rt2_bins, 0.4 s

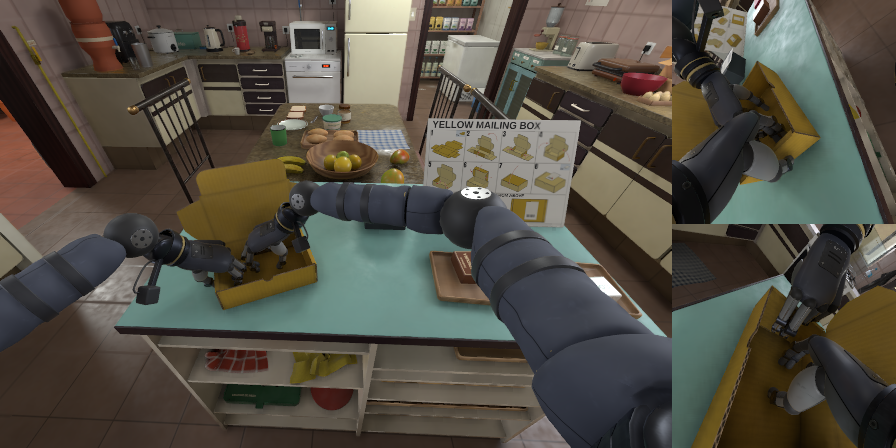R 622 -17 18, 12 0 -99, 18 98 2, 40, tips 19 21 124, 23 75 125, 6 77 125, -10 40 66, -21 39 60. L 589 95 32, 24 9 -97, -3 100 8, 28, tips 15 -37 123, 23 -81 125, 6 -78 125, -10 -41 62, -21 -40 56. Base. Head -19 40. Camera 125 -27 536, 73 -25 -64, -32 -95 0

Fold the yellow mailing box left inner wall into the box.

0 128 128 128 128 128 128 193 126 125 129 128 128 128 128 128 128 128 128 128 128 128 128 128 129 131 113 128 128 233 128 124 126 128 131 128 128 131 127 128 128 128 128 128 127 128 128 128 128 128
